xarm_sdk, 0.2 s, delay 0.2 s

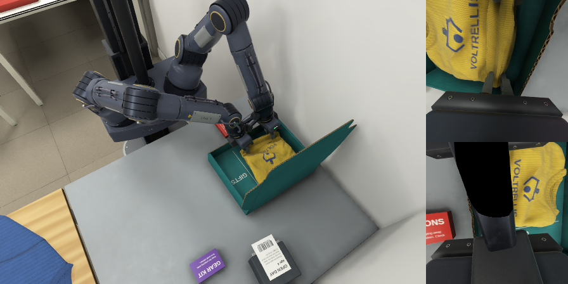R 458 213 30, 22 26 -94, 97 0 23, 13. L 458 344 31, 23 26 -94, -97 0 -24, 15. Base. Camera 841 -186 985, -43 27 -86, 53 85 0
right.set_servo_cartesian([457.6, 213.4, 30.3, 166.1, -14.8, 93.3])
right.set_gripper_position(101)
left.set_servo_cartesian([458.4, 343.6, 31.1, -165.8, 14.4, -86.5])
left.set_gripper_position(112)
base.move(0.0, 0.0, 0.0)

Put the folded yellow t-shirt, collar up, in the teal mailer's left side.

right.set_servo_cartesian([460.9, 213.5, 29.4, 167.3, -14.7, 93.1])
right.set_gripper_position(186)
left.set_servo_cartesian([462.0, 343.8, 30.2, -167.5, 14.4, -86.9])
left.set_gripper_position(182)
